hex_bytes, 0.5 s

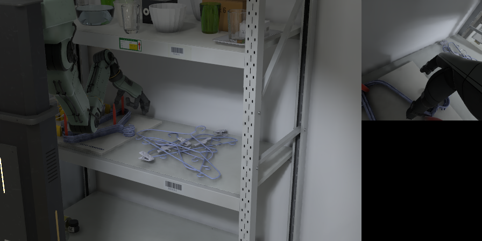R -224 799 2341, -14 95 29, 98 16 -6, 108, tips 19 -9 149, 30 116 152, 8 121 150, -13 48 79. Base. Camera 901, 0 35 94, 100 1 0

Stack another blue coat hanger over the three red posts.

484BFB682C19911470101800800800800800800800800800800800800800800800
